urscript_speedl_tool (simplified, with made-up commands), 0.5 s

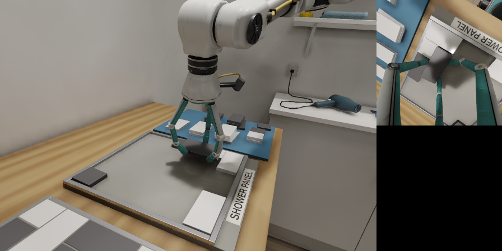R 51 254 504, 9 98 19, -39 21 -90, 62, tips 0 -40 199, 31 19 199, -31 18 199. Base. Camera 303, 3 36 93, 100 -8 0

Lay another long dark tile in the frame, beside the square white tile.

speedl(in_tool([-0.003, 0.002, 0.021, 0.01, -0.01, -0.01]), a=5)
rq_move(187)
set_thumb([0.000, 0.000, 0.000])
set_index([0.000, 0.000, 0.000])
set_middle([0.000, 0.000, 0.000])
set_base([0.000, 0.000, 0.000])
